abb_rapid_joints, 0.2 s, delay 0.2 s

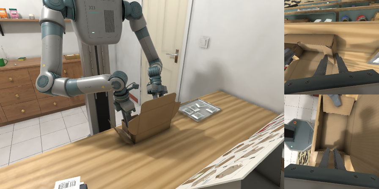R joints 34 18 -49 93 44 -95 140, 543 -67 68, 1 18 -98, 100 -1 1, 18. L joints 5 28 -35 115 10 -64 51, 538 149 67, 62 -22 -75, -1 96 -29, 33. Torso joints 904. Base. Camera 1107 -373 567, -74 50 -45, 55 83 2
T_ROB_R: MoveAbsJ [33.8,18.5,-48.9,93.5,44.3,-94.6,140.0], vmax, fine, tool0;
T_ROB_R: g_MoveTo 18.1;
T_ROB_L: MoveAbsJ [5.3,27.6,-35.1,115.3,10.3,-64.3,50.6], vmax, fine, tool0;
T_ROB_L: g_MoveTo 33.3;
Set_torso [904.1];
Set_base [0.0,0.0,0.0];

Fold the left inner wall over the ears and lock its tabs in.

T_ROB_R: MoveAbsJ [33.5,18.4,-49.3,92.7,44.2,-94.2,139.6], vmax, fine, tool0;
T_ROB_R: g_MoveTo 19.5;
T_ROB_L: MoveAbsJ [5.1,21.7,-40.8,111.0,-10.5,-70.6,48.8], vmax, fine, tool0;
T_ROB_L: g_MoveTo 32.9;
